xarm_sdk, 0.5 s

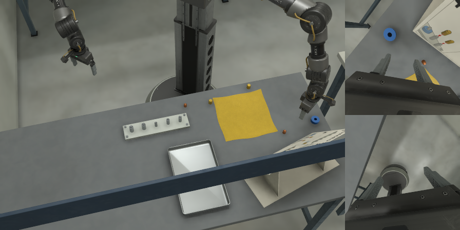R 504 -274 172, 0 0 -100, 0 -100 0, 110. L 156 747 95, 0 0 -100, 98 -18 0, 62. Base. Camera 1358 783 1690, -46 -30 -84, -51 86 -3
right.set_servo_cartesian([503.7, -274.4, 172.5, -179.9, -0.1, 0.0])
right.set_gripper_position(850)
left.set_servo_cartesian([155.9, 746.9, 94.8, 179.9, 0.1, 79.8])
left.set_gripper_position(478)
base.move(0.0, 0.0, 0.0)

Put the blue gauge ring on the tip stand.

right.set_servo_cartesian([503.7, -274.3, 172.4, -180.0, -0.1, 0.0])
left.set_servo_cartesian([112.4, 801.5, 62.9, 180.0, -0.1, 79.8])
